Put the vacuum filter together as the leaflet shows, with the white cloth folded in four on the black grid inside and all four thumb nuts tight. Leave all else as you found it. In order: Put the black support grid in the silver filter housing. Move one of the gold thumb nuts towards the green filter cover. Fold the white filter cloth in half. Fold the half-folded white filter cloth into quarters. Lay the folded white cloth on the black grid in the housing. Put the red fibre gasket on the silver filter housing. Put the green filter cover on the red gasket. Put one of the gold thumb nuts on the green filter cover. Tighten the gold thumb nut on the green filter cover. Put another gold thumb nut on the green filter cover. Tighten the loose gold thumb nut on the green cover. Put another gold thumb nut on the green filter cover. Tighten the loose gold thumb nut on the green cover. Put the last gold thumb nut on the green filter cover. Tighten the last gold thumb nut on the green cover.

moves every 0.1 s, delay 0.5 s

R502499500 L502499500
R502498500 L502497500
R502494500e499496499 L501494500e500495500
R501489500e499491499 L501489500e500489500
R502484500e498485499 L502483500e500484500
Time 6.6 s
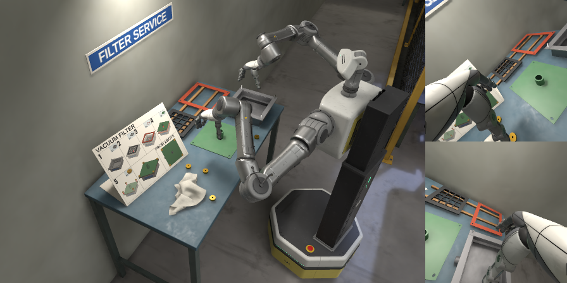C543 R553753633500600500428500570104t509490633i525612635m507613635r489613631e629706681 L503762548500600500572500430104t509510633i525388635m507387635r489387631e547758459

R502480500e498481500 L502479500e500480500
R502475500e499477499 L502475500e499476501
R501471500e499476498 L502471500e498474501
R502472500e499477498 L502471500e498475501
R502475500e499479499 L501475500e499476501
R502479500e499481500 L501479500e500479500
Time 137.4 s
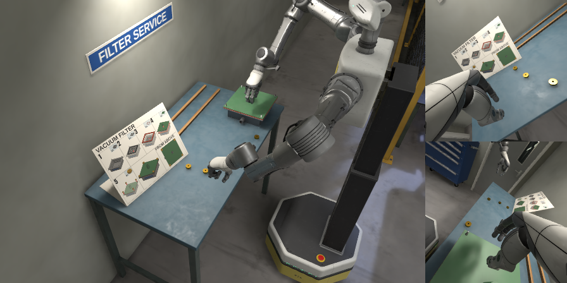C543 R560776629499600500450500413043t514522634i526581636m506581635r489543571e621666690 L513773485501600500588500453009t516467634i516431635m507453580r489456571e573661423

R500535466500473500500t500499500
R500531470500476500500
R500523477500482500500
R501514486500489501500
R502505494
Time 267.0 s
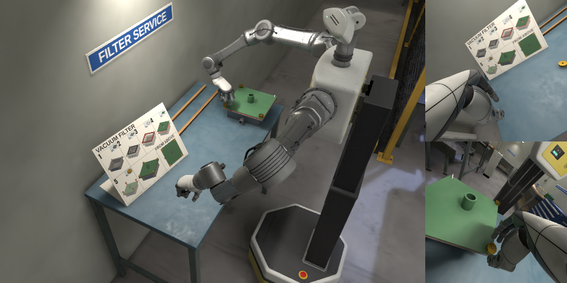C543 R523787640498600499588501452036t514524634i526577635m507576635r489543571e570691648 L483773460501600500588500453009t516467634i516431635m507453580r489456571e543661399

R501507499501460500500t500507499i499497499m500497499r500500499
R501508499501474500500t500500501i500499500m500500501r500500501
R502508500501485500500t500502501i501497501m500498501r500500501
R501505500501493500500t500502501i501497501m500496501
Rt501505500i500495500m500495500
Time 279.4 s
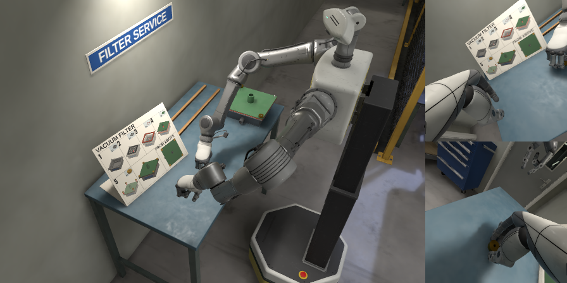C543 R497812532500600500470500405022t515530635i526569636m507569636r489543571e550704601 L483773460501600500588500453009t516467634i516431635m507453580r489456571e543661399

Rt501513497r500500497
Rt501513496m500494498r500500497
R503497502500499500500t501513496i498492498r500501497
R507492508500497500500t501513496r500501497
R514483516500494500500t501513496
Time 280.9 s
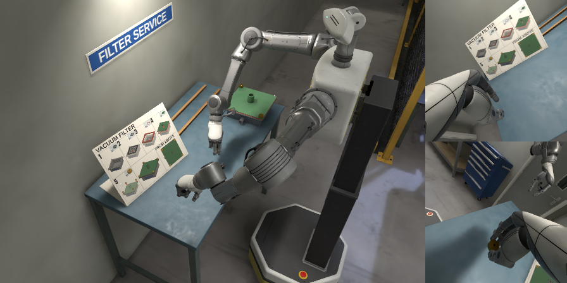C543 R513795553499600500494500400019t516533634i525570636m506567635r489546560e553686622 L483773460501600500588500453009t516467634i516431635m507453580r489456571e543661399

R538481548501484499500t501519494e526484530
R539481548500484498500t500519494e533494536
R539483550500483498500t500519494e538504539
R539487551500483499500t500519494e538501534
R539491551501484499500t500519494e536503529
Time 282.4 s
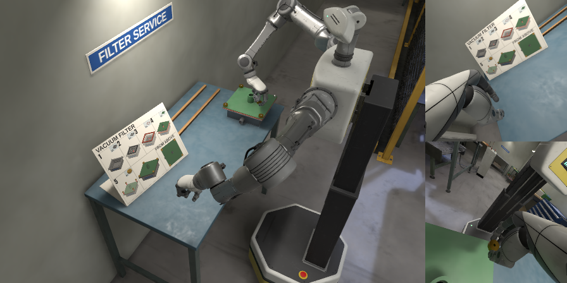C543 R571777630499600499574500432019t516533634i525569635m506567635r489547560e605669673 L483773460501600500588500453009t516467634i516431635m507453580r489456571e543661399

R525513531501484499500t499519494m500493497
R513514516501488499500t499519494
R504511505501492499500t499519494
R501506500t499519494
Rt499519494
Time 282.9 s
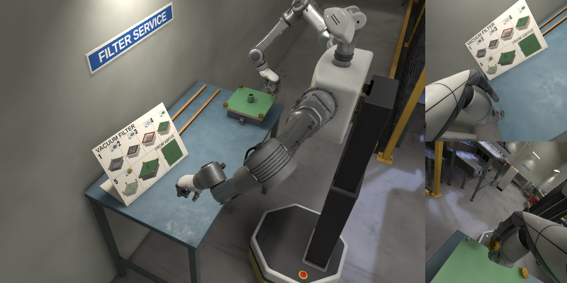C543 R590779654499600499589500455019t516533634i525569635m506567635r489547560e623670678 L483773460500600500588500453009t516467634i516431635m507453580r489456571e543661399

Rt499519494
Rt499519494
R501500501t498519494
R502501502t498519494
R504502504t498519494
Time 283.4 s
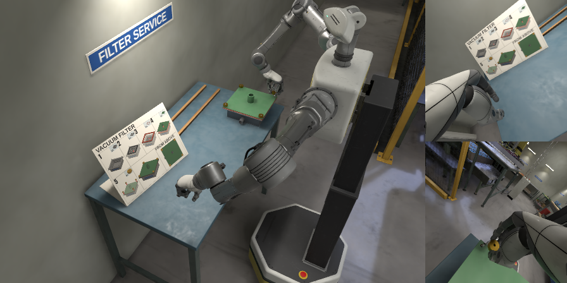C543 R593784658500600500594500467019t516533634i525569635m506567635r489547560e622672678 L483773460501600500588500453009t516467634i516431635m507453580r489456571e543661399

R506504506t498519493
R507506507t498519493
R506505506t498519494
R504503504t498519494
R502500502t498519494
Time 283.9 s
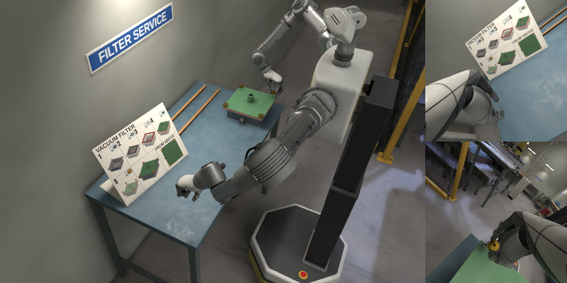C543 R593785659500600500594500467019t516533634i525569635m506567635r489547560e622672678 L483773460501600500588500453009t516467634i516431635m507453580r489456571e543661399

Rt498519494
R501499500t498519494
Rt498519494
Rt498519494
R501501500t497519494
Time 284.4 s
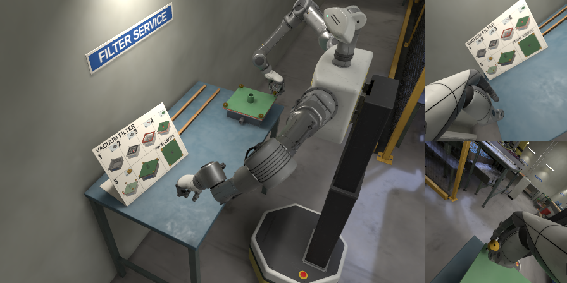C543 R595787662500600500594500467019t516533634i525569635m506567635r489547560e623673679 L483773460501600500588500453009t516467634i516431635m507453580r489456571e543661399

R501502500t497519494
R501502500t497519494
R501502499t497519494m501494498
R501502499t497519494
R501502500t497519494
R501502500t496514496i499491497m500496498
R502503500t496513496
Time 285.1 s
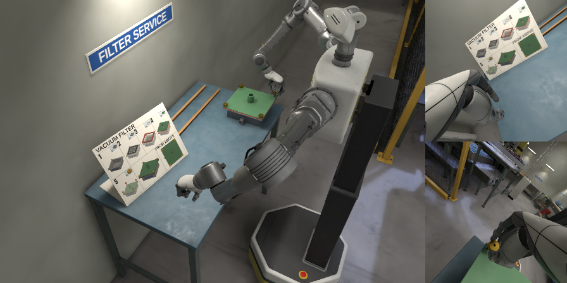C543 R595787662500600500594500467019t516533634i525569635m506567635r489547560e623674679 L483773460501600500588500453009t516467634i516431635m507453580r489456571e543661399

R502503500t496513496
R501502500t496513496m500496499
Rt496513496
Rt496513496
Rt496513496
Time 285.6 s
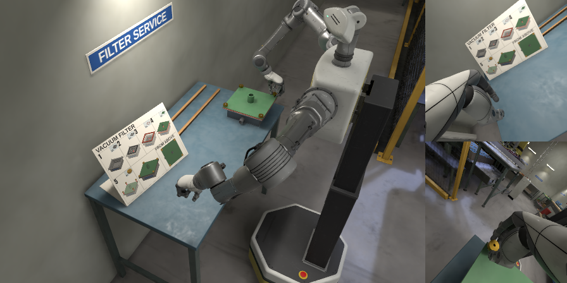C543 R595789662500600500594500467019t516532634i526569635m507567635r489547560e622675679 L483773460501600500588500453009t516467634i516431635m507453580r489456571e543661399

Rt496513496
Rt496513496
R501500500500494500500t497517495i498490497m499494498
R501500501500485500500t497518495
R501501500500475500500t497518495
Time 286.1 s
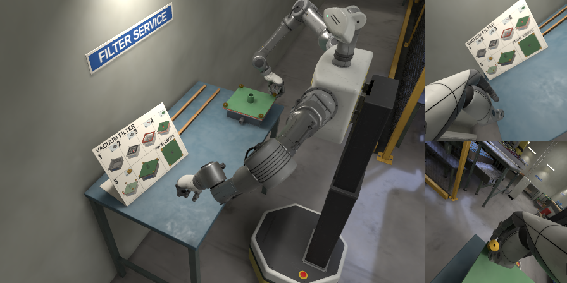C543 R595790662500600500594500467020t516532634i526569635m507567635r489547560e622675679 L483773460501600500588500453009t516467634i516431635m507453580r489456571e543661399

R502501500500467500500t497518495i498489497e491504498
R501502500501468500500t497521493i498488496m500492497
R502502500501475500500t498523491i498486495m500491496
R501501500500486500500t498526490i498485494m500490495
R501500501500494500500t498526490i498485495m500490496
R501501501500507500500t497523492i498486496m500492497
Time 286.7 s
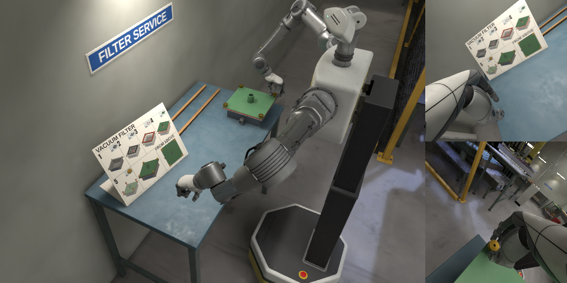C543 R596790662500600500599500485019t516532634i526569635m507567635r489547560e619675678 L483773460501600500588500453009t516467634i516431635m507453580r489456571e543661399

R501500501501520500500t498525490i498485495m500491496
R501500501500536500500t498525491
R501501502500549501500t498525491
R501500502500557501500t498525491e529508506
R501500502500559501500t498525491
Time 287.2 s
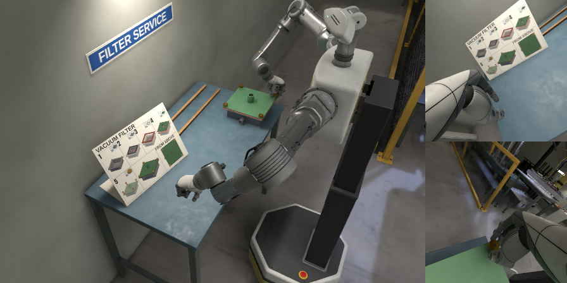C543 R596791661500600500598500522018t516533634i526569635m507566635r489547560e617676677 L483773460501600500588500453009t516467634i516431635m507453580r489456571e543661399

R501500502499560501500t498525491
R501500502499560501500t498525491m499491497
R502500502500560501500t498525491e545500502
R502500502500560501500t498525491
R502500502500560501500t498525490
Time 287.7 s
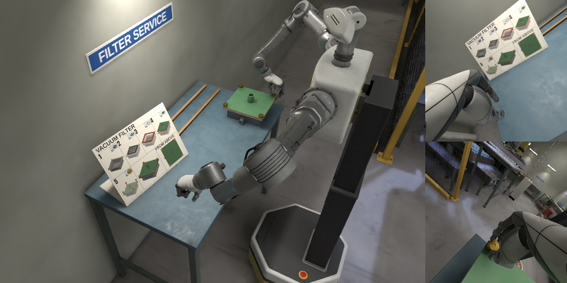C543 R595791662500600501591500459018t516533634i526569635m507566635r489547560e625679679 L483773460501600500588500453009t516467634i516431635m507453580r489456571e543661399

R502500501500560502500t498525490i497485495
R503500501500560502500t498525491
R502500501500560502500t498526491
R502499501500550501500t498526491
R502499500500536501500t498526490m500493497
